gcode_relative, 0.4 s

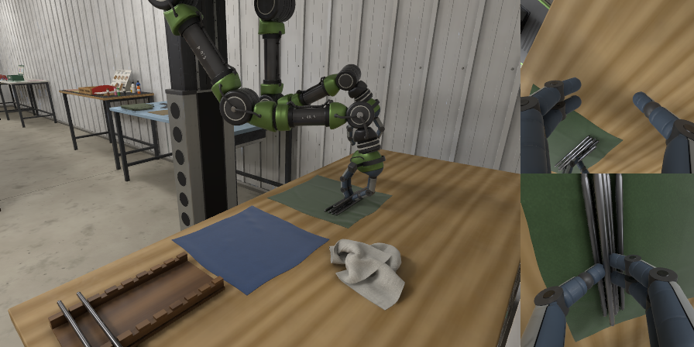R 566 19 891, -31 0 -95, -95 0 31, 3, tips 0 -10 145, 12 10 147, -12 9 147. L 450 298 983, 0 0 -100, 82 57 0, 60, tips 0 39 146, 12 -38 147, -12 -38 147. Base. Camera 980 -808 1279, -65 68 -34, 73 69 -1

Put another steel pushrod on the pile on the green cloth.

T1 G91 G1 X-0.2 Y-1.1 Z-0.9 A0.0 B0.0 C0.0 S0.0
T1 M100 (thumb) 0.0 -2.0 1.4
